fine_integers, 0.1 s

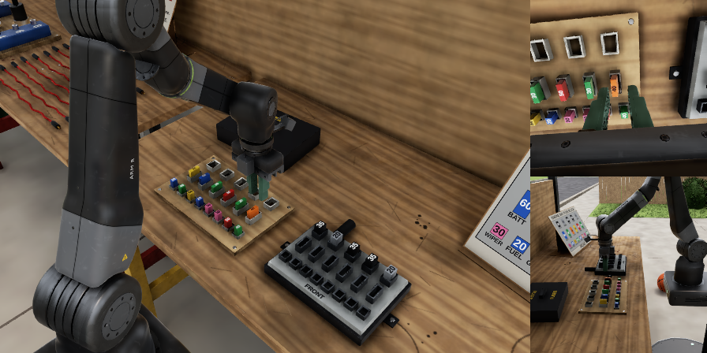R 491 65 98, 0 -1 -100, -1 -100 1, 22. Base. Camera -56 -493 795, 55 54 -64, 70 -72 -1
49128,6538,9773,31353,-127,66,2176,0,0,0

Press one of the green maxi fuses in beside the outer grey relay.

48095,10518,8161,31418,-127,27,2176,-8,19,-1
